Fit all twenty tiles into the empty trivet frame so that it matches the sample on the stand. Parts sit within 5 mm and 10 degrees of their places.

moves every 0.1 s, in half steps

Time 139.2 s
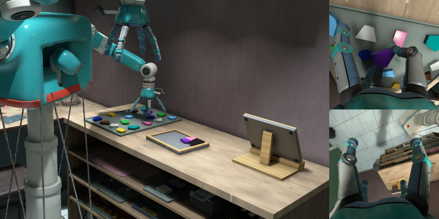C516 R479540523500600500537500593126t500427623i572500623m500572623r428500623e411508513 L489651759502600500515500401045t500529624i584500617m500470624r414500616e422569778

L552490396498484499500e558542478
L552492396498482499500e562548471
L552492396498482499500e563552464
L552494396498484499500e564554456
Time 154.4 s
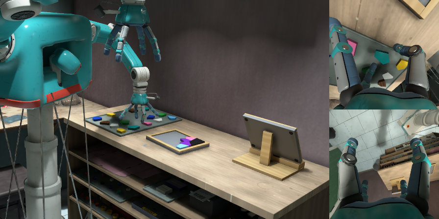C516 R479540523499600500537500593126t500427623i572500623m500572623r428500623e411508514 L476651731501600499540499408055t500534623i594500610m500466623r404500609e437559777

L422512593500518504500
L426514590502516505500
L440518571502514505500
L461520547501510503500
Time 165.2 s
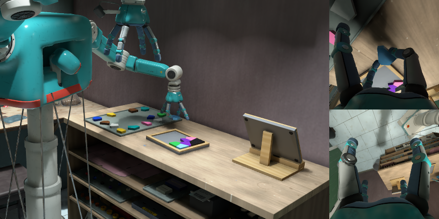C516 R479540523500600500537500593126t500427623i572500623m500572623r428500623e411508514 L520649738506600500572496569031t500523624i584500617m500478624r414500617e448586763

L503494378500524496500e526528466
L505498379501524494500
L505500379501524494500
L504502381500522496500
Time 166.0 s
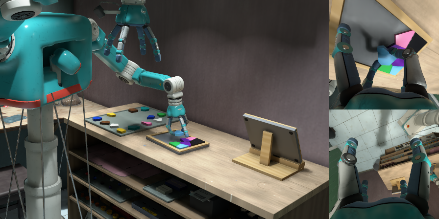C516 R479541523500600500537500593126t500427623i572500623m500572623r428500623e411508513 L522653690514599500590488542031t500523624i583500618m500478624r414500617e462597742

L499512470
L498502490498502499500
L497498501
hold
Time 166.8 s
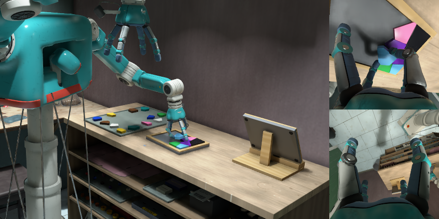C516 R479540523500600500537500593126t500427623i572500623m500572623r428500623e411508513 L522655688514599499591487540031t500523624i583500618m500478624r414500617e463599740

L497512501500504496500
L497514501
L499512497
L506504492
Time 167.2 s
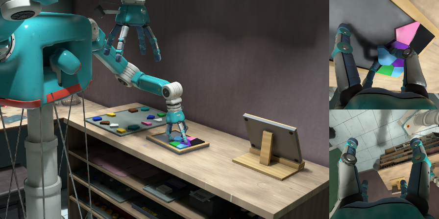C516 R479540523500600500537500593126t500427623i572500623m500572623r428500623e411508513 L522658688516599499591486539031t500523624i583500618m500478624r414500617e462600739

L507498490
hold
hold
L499498502
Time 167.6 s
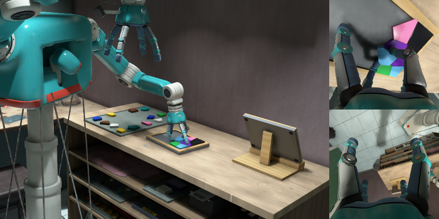C516 R479540523500600500537500593126t500427623i572500623m500572623r428500623e411508513 L523658687516599499591486539031t500523624i583500618m500478624r414500617e463600738

hold
Lt500497499m500505499
L499496502t500501500m500501500
L499494502t500502500m500499500
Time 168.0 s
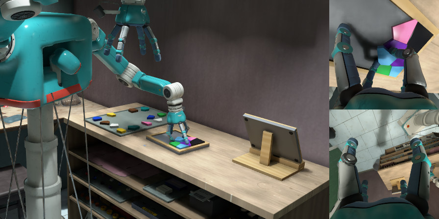C516 R479540523500600500537500593126t500427623i572500623m500572623r428500623e411508513 L523658687516599499591486539033t500523624i583500618m500477624r414500617e463600738

Lt500503500m500498499
L500488500t500504500m500496499
L498478499t500505500i504500498m500494500r497500498
L492468512i508500495m500495500r494500495
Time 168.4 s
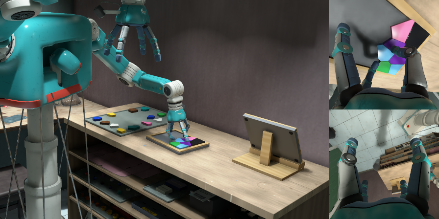C516 R479541523500600500537500593126t500427623i572500623m500572623r428500623e411508513 L523655687516599499591486539042t500528624i585500617m500473624r413500616e463599739

L482464531501496503500i509500493m500497500r493500494
L467468557500494504500t500500499i508500494r493500494e470488546
L455476580499492506500i506500495r494500495
L447486597498490508500
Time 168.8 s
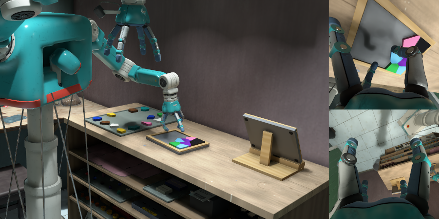C516 R479540523499600500537500593126t500427623i572500623m500572623r428500623e411508513 L516649701512599499589489543045t500529623i595500609m500471624r405500610e457596748

L444490602499488506500m500501500
L443496601499490506500i502500498
L442498603501490507500
L444502599501490507500
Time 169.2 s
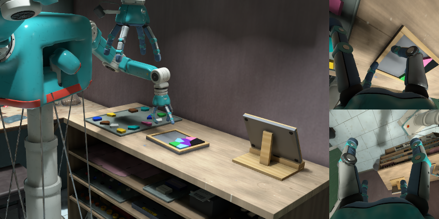C516 R479540523499600500537500593126t500427623i572500623m500572623r428500623e411508513 L503649722508600500586494550044t500529623i594500611m500472624r404500609e443588764

L443506601501490507500
L443510601501490507500i503500497
L445514600501490507500
L452520588501490507500
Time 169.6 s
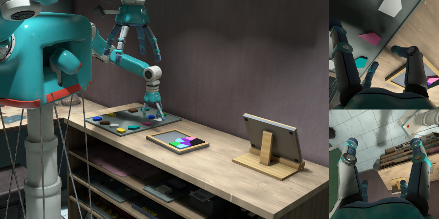C516 R479540523499600500537500593126t500427623i572500623m500572623r428500623e411508513 L491652744502600500582498557044t500529623i594500610m500472624r404500609e429579773

L464524563500492504500i502500498
L479520537501494503500
L492508516
hold
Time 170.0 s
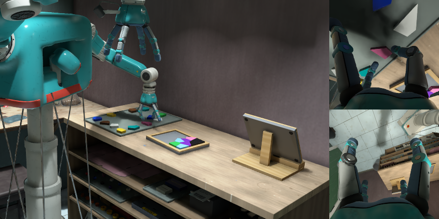C516 R479540523500600500537500593126t500427623i572500623m500572623r428500623e411508513 L488655750500600500580500560044t500529623i593500611m500472624r404500609e423577775

Li502500498
hold
L499506497t500496500i503500497m500506499
L500518496500502500500
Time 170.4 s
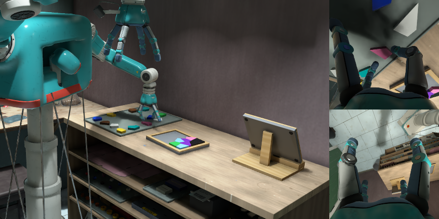C516 R479540523500600500537500593126t500427623i572500623m500572623r428500623e411508513 L488657750500600500580499559040t500527623i593500611m500474623r404500609e424577775

L500526496t500496500m500506500
L498528499t500496500m500505500
L498522499t500496500m500504500
Lt500496500m500505500
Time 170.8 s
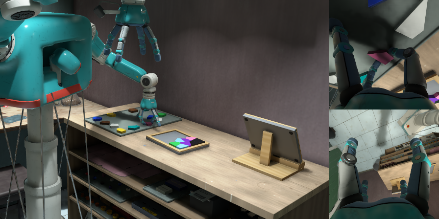C516 R479540523500600500537500593126t500427623i572500623m500572623r428500623e411508513 L488662750500600500581500559029t500522623i593500611m500479623r404500609e424581773

L499500502t500496500m500505500
Lt500496500m500505500
L499490502t500498499i503500497m500504498
L500474500t500496498i501500499m500507496r503500503
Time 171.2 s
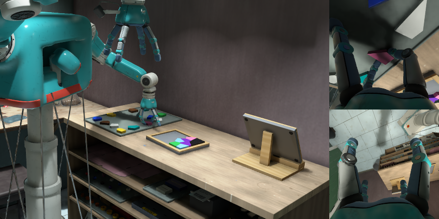C516 R479540523500600500537500593126t500427623i572500623m500572623r428500623e411508513 L488661750500600500581500559026t500521623i593500612m500481624r404500609e424581773

L502466496500510500500i499500501r505500504e499486506
L507466490500528500500t500494498i498500502m500508497
L518470482500548500500m500507498r505500504
L530474472501566498500i498500501r505500504
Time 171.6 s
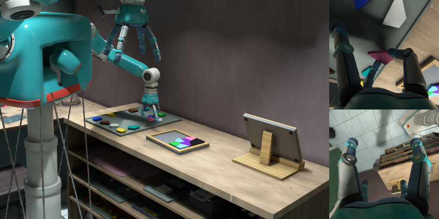C516 R479540523500600500537500593126t500427623i572500623m500572623r428500623e411508513 L491654747500600500593499536025t500520623i591500613m500482623r410500613e426577774

L536478464501576498500i498500501r506500504
L538482461500576500500
L538486459500576500500i496500503m500508497
L540488460501578498500i495500503r503500502
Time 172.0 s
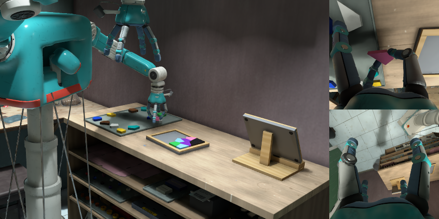C516 R479540523500600500537500593126t500427623i572500623m500572623r428500623e411508513 L499651739501600501598499480025t500520623i588500615m500481623r415500617e437574773

L538490459501578498500
L538492459501576498500e544510479
L538492459501576498500e542512479
L538494459501578498500e543510477
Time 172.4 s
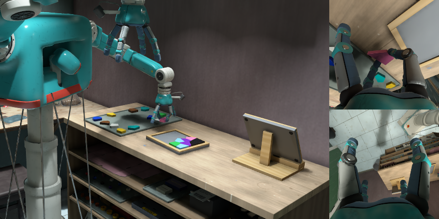C516 R479541523500600500537500593126t500427623i572500623m500572623r428500623e411508513 L508650730502600501571499430025t500520623i583500618m500482623r417500618e447576769

L540494460501578498500e542508474
L538496459501576498500e541510471
L538496459501576498500
L538498459504578497500
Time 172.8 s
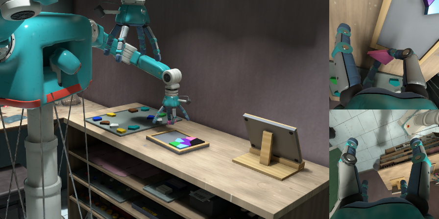C516 R479540523500600500537500593126t500427623i572500623m500572623r428500623e411508513 L517650721503600500522499402025t500520623i583500618m500482623r417500619e456578763

L540498460504578497500
L540500460504578497500
L538500459503578499500
L538502461503576499500
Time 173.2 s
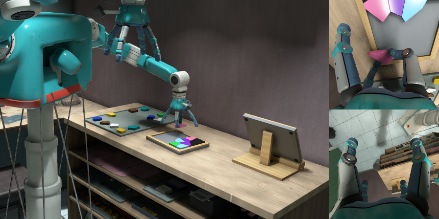C516 R479540523500600500537500593126t500427623i572500623m500572623r428500623e411508513 L525650712504600501465502406025t500520623i583500618m500482623r417500619e466579755

L538506461502576496500
L538510461504578497500
L532512467503570499500e530514459
L523514476503554499500
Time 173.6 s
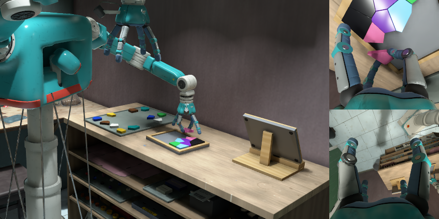C516 R479541523500600500537500593126t500427623i572500623m500572623r428500623e411508513 L533653705504600500422503437025t500520623i583500618m500482623r417500619e473580746

L511512487501534498500
L502504496501516498500
hold
hold
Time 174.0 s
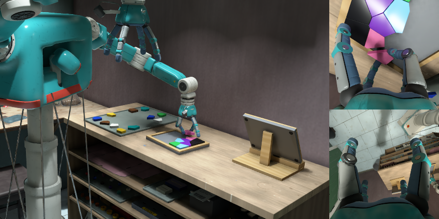C516 R479540523500600500537500593126t500427623i572500623m500572623r428500623e411508514 L534655704505600500416504446025t500520623i583500618m500482623r417500619e474581744

hold
hold
hold
L499496502
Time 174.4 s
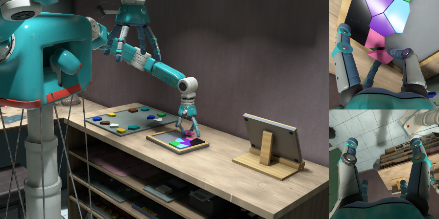C516 R479540523500600500537500593126t500427623i572500623m500572623r428500623e411508514 L534655704505600500416504446025t500520623i583500618m500482623r417500619e474581744

hold
hold
hold
L497502501500498496500
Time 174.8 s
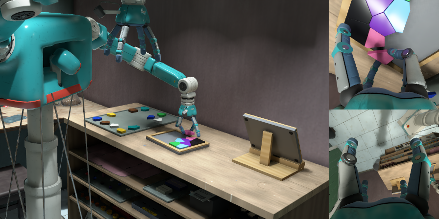C516 R479540523500600500537500593126t500427623i572500623m500572623r428500623e411508514 L534654704505600500416505446025t500520623i583500618m500482623r417500619e474581744

L495508502502498492500
L495516502502500492500
L497518501
L502512496
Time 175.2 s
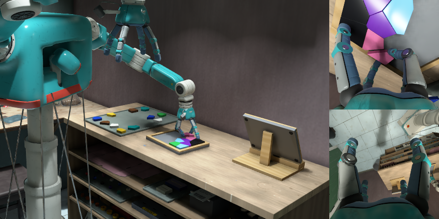C516 R479540523500600500537500593126t500427623i572500623m500572623r428500623e411508514 L534658704510600501417509446025t500520623i583500618m500482623r417500619e473583745

L507504495
L507498495
hold
hold
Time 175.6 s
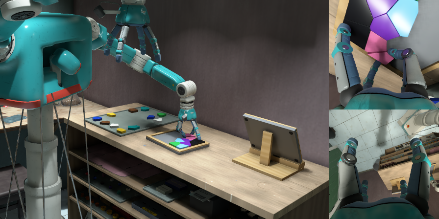C516 R479541523500600500537500593126t500427623i572500623m500572623r428500623e411508514 L535659703510600501417509446025t500520623i583500618m500482623r417500619e474583743

hold
Lt500497499m500504498
L499494502t500499500m500501500
Lt500502500m500498500
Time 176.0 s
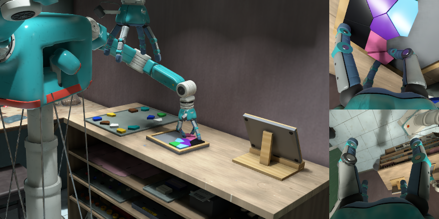C516 R479540523500600500537500593126t500427623i572500623m500572623r428500623e411508514 L535658703510600501417509446026t500521624i583500618m500481624r417500619e474583743

L497492501t500503500m500497500
L497484501t500504500m500496500
L495474502500496500500t500507500i504500498m500492500r496500498
L477468511497480501500t500515500i508500495m500484500r492500494
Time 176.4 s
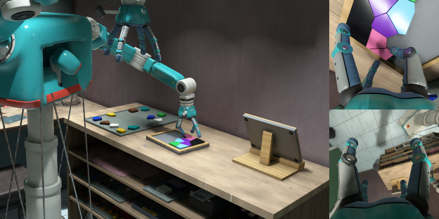C516 R479541523499600500537500593126t500427623i572500623m500572623r428500623e411508514 L534655703510600501418509443038t500527624i586500617m500475624r415500617e474582745

L452470525496462503500t500512500i509500493r491500494
L425474543495444502500i508500494r495500496
L404480553495430502500i506500495r495500496
L394486556495422502500e423476573
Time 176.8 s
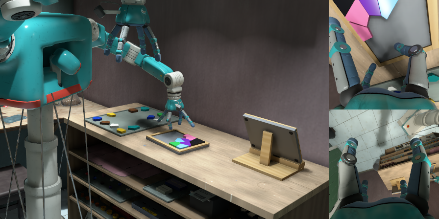C516 R479540523499600500537500593126t500427623i572500623m500572623r428500623e411508514 L517650713508600501450505414060t500537624i596500609m500463624r409500613e464577758

L394490554492422503500
L394492554492422503500i502500498r497500497
L395494557494422504500r497500497
L396496555496422503500r497500497
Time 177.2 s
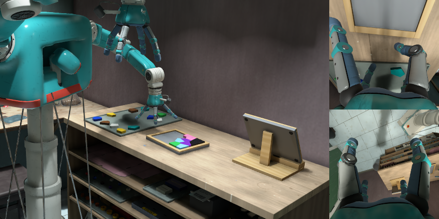C516 R479540523499600500537500593126t500427623i572500623m500572623r428500623e411508513 L495649724506600501506500400061t500537624i594500610m500463624r409500613e447569771

L394498556496422503500r495500496
L394498556495424502500
L394500556495422502500e421448528
L394502556496422503500e413460521
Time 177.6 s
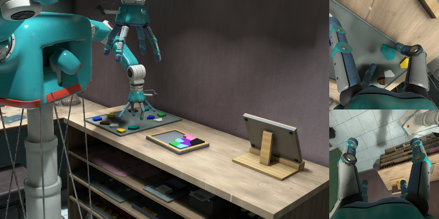C516 R479541523499600500537500593126t500427623i572500623m500572623r428500623e411508513 L472649736505600500559497419061t500537624i595500610m500463624r405500609e431556779

L393502558497422505500e402466518
L393502558498424504500e390476510
L396504555498426504500
L417504546499440502500
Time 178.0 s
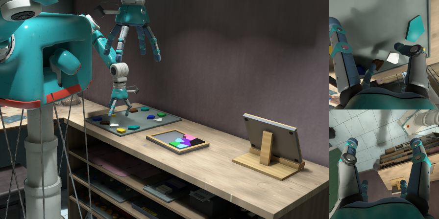C516 R479540523499600500537500593126t500427623i572500623m500572623r428500623e411508514 L450650747502600500593498463061t500537624i595500610m500463624r404500609e408550781

L437504536500456500500e394518483
L450504529500464500500e369558461
L450502529499464502500e358578440
L440504530501458503500e361586417
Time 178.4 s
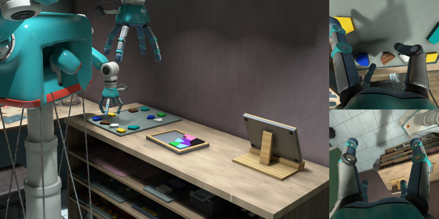C516 R479540523499600500537500593126t500427623i572500623m500572623r428500623e411508513 L441651753502600500599498487061t500537624i595500610m500463624r404500609e381560774

L430508537501452503500e374580399
L427512539499448502500e392570390
L435516532499452502500e425560400
L445520524501458503500e454554414
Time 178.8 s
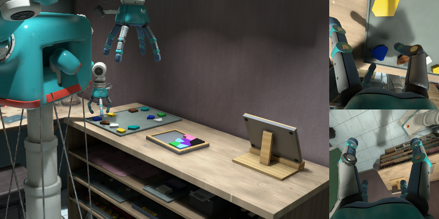C516 R479540523500600500537500593126t500427623i572500623m500572623r428500623e411508514 L425655761501600500596499526061t500537624i595500610m500463624r404500609e358575752

L468514515501476503500e477534448
hold
L502498501500498500500
hold
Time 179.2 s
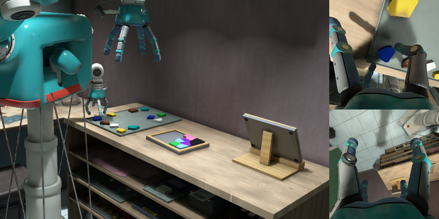C516 R479540523500600500537500593126t500427623i572500623m500572623r428500623e411508513 L423656762500600500594500534061t500537624i595500610m500463624r404500609e355579745

L500498500
hold
hold
hold
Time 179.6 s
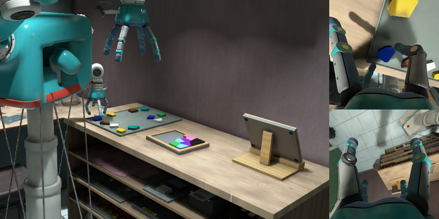C516 R479540523500600500537500593126t500427623i572500623m500572623r428500623e411508513 L422656762500600500594500534061t500537624i595500610m500463624r404500609e355579745

L500498500
hold
hold
L502510492t500494500i501500499m500506500e502522483
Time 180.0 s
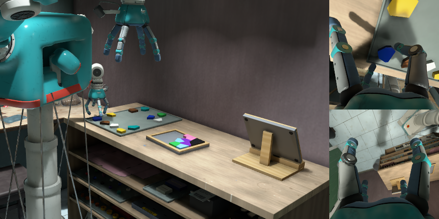C516 R479540523500600500537500593126t500427623i572500623m500572623r428500623e411508513 L423656762500600500594500533061t500537624i595500610m500463624r404500609e355579746

L505522485e503540468
L504528488t500494500e506536474
L500526496t500494500i502500498m500506500
L498516499t500494500m500506500
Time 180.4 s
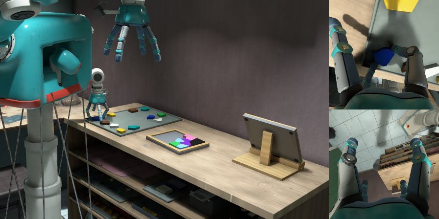C516 R479540523500600500537500593126t500427623i572500623m500572623r428500623e411508513 L423662760500600500594500533046t500529624i594500610m500470624r404500609e356586741

Lt500494500m500506500
Lt500498499m500503499
L499496502t500495498i501500499m500508497r501500501
L499484502i498500501m500509497r504500503
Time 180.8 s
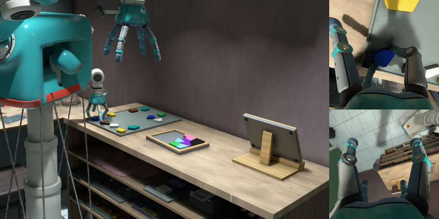C516 R479540523500600500537500593126t500427623i572500623m500572623r428500623e411508513 L423662760500600500594500533043t500527624i594500611m500471623r404500609e356586741

L503470499500504500500t500493498i497500502r505500504
L520462487501520498500i497500502r505500504
L541464476501540498500i499500501r505500504
L566470462502560496500t500494498r505500504
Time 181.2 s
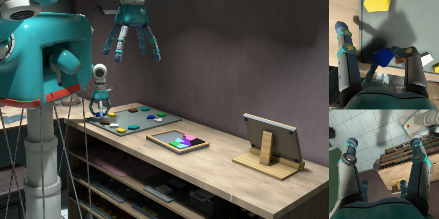C516 R479540523500600500537500593126t500427623i572500623m500572623r428500623e411508513 L427655757501600500598499519042t500527623i587500616m500471623r410500613e358583745

L586476449502574496500
L593480444502578496500
L597484441502580496500r500500499
L597488441503580495500
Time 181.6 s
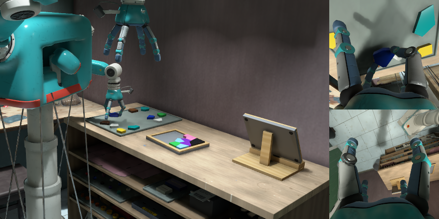C516 R479540523500600500537500593126t500427623i572500623m500572623r428500623e411508513 L449651744505600501590496456042t500527623i589500615m500471623r414500616e374585759

L597490441504580496500r500500499
L594490442504578496500r504500502
L594492442504578496500
L597494441506578496500
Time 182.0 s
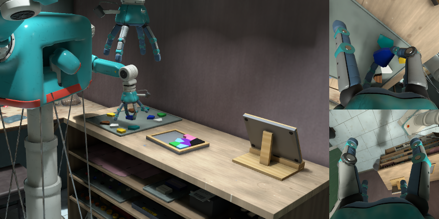C516 R479540523500600500537500593126t500427623i572500623m500572623r428500623e411508513 L470650732508600501549497413042t500527623i589500615m500471623r416500617e400588768

L593494444506578496500
L593494444506578496500
L594496442508578497500e620506484
L594498442509578496500e615508472
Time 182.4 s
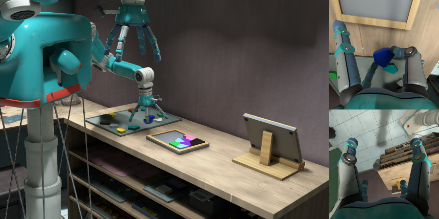C516 R479540523500600500537500593126t500427623i572500623m500572623r428500623e411508513 L491649720511599502493503400042t500527623i589500615m500471623r417500618e428589768

L592498441509578496500e606506466
L594500442509580496500e601502459
L594502442511580496500e597502450
L592504441511578496500e589502444
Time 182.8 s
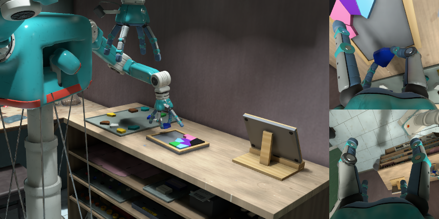C516 R479540523500600500537500593126t500427623i572500623m500572623r428500623e411508513 L511650707515599502439511422042t500527623i589500615m500471623r417500618e450589759

L589508444511576496500e581502442
L571512457509562496500e561502450
L547516470508546497500
L521510484504524497500
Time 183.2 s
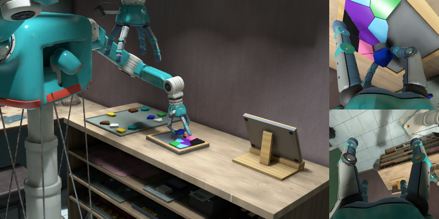C516 R479541523500600500537500593126t500427623i572500623m500572623r428500623e411508513 L525654699517599502413516454042t500527623i589500615m500471623r417500618e464590748

hold
L499496502
hold
L499496502500500500500
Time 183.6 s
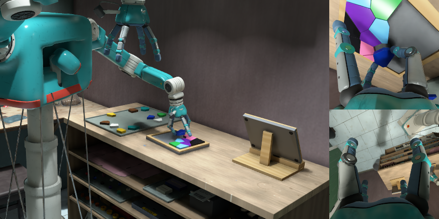C516 R479540523500600500537500593126t500427623i572500623m500572623r428500623e411508514 L525654699518598502413517454042t500527623i589500615m500471623r417500618e465590748

hold
L497500501501498498500
L496506500504496497500
L496514498
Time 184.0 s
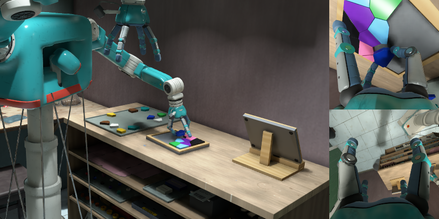C516 R479540523500600500537500593126t500427623i572500623m500572623r428500623e411508514 L525655699518598504413518453042t500527623i589500615m500471623r417500618e464590748

L498520499
L501518498
L505508494
L508500493
